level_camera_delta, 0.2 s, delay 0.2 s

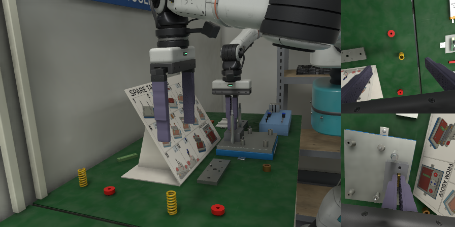R 205 291 1043, 0 100 1, -91 -1 40, 6. L 5 166 619, 0 100 1, -41 0 -91, 128. Base. Camera 370, -1 22 98, 100 6 0

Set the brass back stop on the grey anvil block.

R500501500500500500515 L500500500 B500500500
